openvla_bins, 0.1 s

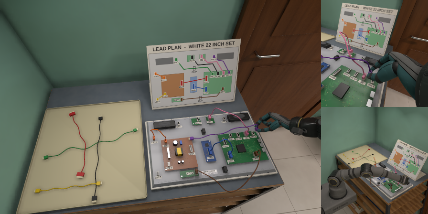R 392 83 751, -59 53 60, -11 -80 60, 2, tips 12 28 104, 14 48 105, 6 37 53. Base. Camera 1601, 0 -59 -81

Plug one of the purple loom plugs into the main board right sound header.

128 130 132 128 128 128 0 129 130 127 129 127 127 128 128 128 128 128 128
